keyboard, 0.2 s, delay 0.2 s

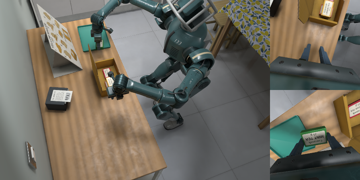R -171 1214 1166, -1 100 -1, 10 0 -100, 73. L -34 1139 708, -12 97 23, 94 4 33, 30. Base. Camera 2120, 5 83 55, 100 -6 0

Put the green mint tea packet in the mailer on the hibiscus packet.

R> d15 r3 s41 q3 x5
